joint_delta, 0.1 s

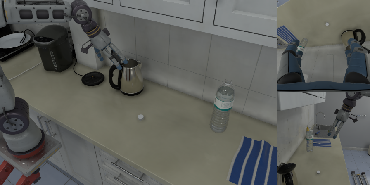R joints 36 -6 106 -1 57 -110, 651 -278 421, 31 -25 -92, 29 94 -15, 126, tips 18 -74 147, 18 74 147, -18 74 147, -18 -74 147. Torso joints 429. Camera -63 -924 983, 64 46 -62, 56 -83 -4

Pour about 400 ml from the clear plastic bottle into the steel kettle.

R525517570494327530500i500500500m500500500r500500500
